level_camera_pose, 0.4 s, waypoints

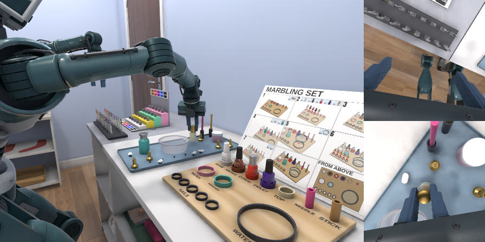R 45 257 936, 5 96 29, 98 1 -21, 20. L -410 72 1094, 0 100 0, 67 0 -74, 110. Base. Camera 335, 0 23 97, 100 1 0
R511564484505596529598501479020 L397518523500600500567500426110 B500500500

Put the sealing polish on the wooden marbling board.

R522545472509596528595501469001
